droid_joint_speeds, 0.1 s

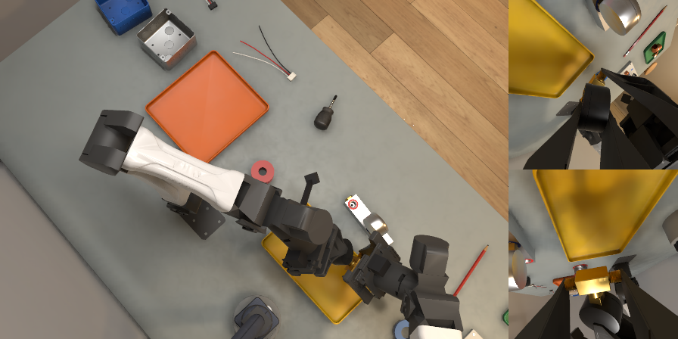R joints 40 -13 127 42 49 -51, 218 -55 902, -19 71 -68, -98 -20 6, 59. L joints 64 -25 134 23 77 -76, 210 -2 942, 11 -74 -66, 52 -53 68, 26. Camera 40 53 1970, 15 16 -98, 74 -68 0

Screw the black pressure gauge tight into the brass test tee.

[0.00, 0.00, 0.00, 0.00, 0.00, -0.02, 0.34, 0.01, 0.00, 0.00, 0.00, 0.03, -0.02, 0.78]
